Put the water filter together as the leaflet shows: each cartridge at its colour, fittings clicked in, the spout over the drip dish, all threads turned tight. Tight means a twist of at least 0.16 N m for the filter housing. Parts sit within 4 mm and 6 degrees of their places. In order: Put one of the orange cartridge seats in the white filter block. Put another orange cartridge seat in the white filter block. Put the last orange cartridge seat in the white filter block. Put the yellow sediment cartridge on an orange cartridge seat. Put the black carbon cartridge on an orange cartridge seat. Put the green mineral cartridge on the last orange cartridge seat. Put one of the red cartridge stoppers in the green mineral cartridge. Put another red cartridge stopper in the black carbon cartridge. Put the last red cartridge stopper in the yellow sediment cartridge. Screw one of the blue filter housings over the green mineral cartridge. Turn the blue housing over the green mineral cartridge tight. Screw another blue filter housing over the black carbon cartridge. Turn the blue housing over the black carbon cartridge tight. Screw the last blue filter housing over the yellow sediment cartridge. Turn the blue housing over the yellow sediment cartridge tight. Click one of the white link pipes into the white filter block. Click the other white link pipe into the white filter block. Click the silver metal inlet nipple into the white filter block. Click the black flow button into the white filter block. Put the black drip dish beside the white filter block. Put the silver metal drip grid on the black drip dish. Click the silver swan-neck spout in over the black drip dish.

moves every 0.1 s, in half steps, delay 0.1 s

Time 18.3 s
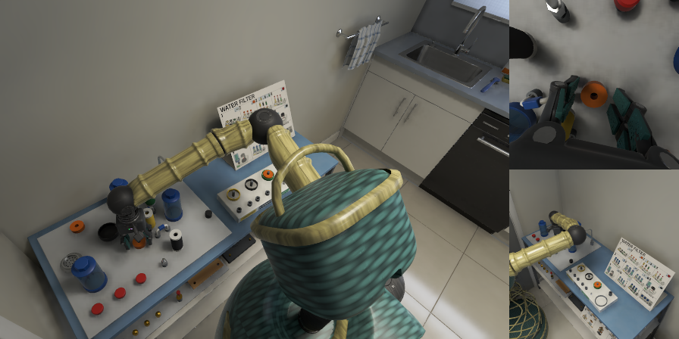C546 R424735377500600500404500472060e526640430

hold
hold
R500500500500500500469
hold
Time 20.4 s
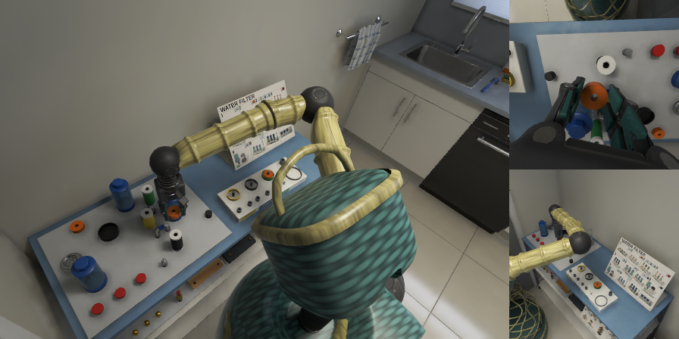C546 R458701389499600500409499458043e563622439

R599490547500492498500
R597496555500490498500
R592498558500490498500e614522503
R588504564500492498500e610528499
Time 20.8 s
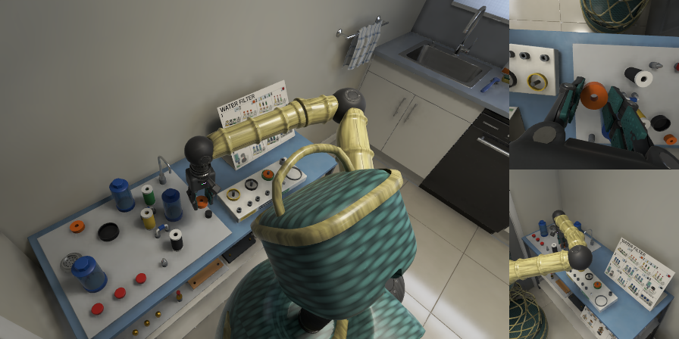C546 R480699400499600500412499452043e589621441

R584510570500492498500
R580516572500492498500
R576520576500492498500
R570524580500490498500
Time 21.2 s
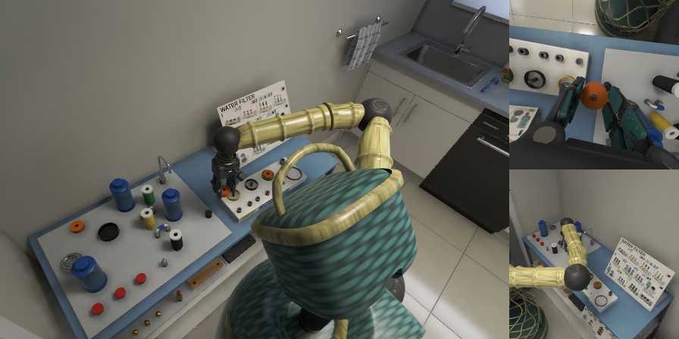C546 R498701416499600500415499447043e613627440

R568526580500490500500
R566530582502492500500e573536482
R564532580502492498500
R556534570500492498500
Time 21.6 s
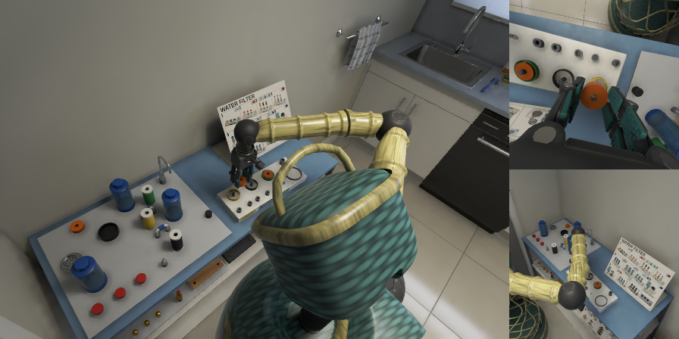C546 R513707434499600500419499441043e632634436

R545532557502494500500
R533530543502496500500
R523526529
R514522516
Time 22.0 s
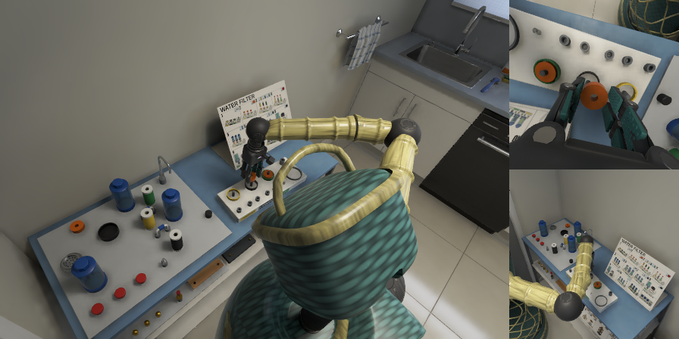C546 R522714446500600500422499438043e641639433

R506516508
R500508502
R498504500
hold
